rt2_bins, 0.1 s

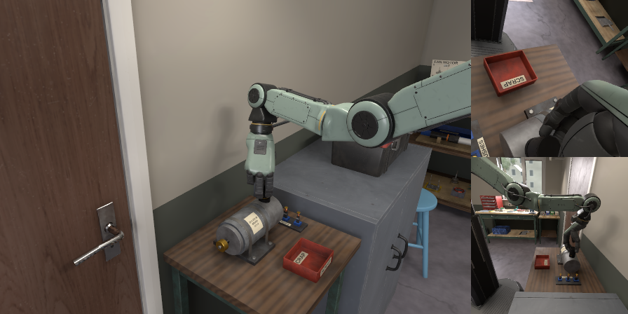R 712 88 159, 27 -21 -94, -71 61 -34, 30, tips 18 30 149, 31 79 149, 8 80 149, -14 52 67. Camera -16 660 673, 77 -49 -41, -54 -84 1

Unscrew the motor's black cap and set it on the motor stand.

0 127 128 128 128 128 148 218 126 118 130 129 133 129 127 133 130 128 128 128
